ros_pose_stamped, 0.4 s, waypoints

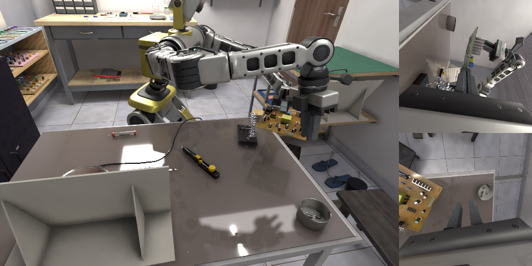R 560 -399 911, 22 -11 -97, 58 -79 21, 17. L 507 -179 850, -3 -100 0, 0 0 100, 1. Base. Camera 419 -954 1242, -23 79 -57, 95 30 3
right_pose: {position: {x: 0.5602, y: -0.3994, z: 0.9114}, orientation: {x: 0.942, y: 0.313, z: 0.086, w: 0.086}}
right_gripper: {position: 0.0175}
left_pose: {position: {x: 0.5067, y: -0.1792, z: 0.8503}, orientation: {x: 0.706, y: -0.011, z: -0.012, w: 0.708}}
left_gripper: {position: 0.0009}
base: {forward: 0.0000, left: 0.0000, turn_left: 0.000}

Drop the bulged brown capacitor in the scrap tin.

right_pose: {position: {x: 0.5342, y: -0.3382, z: 0.9110}, orientation: {x: 0.855, y: 0.516, z: 0.034, w: 0.040}}
left_pose: {position: {x: 0.5063, y: -0.1792, z: 0.8507}, orientation: {x: 0.704, y: -0.011, z: -0.012, w: 0.710}}
left_gripper: {position: 0.0000}
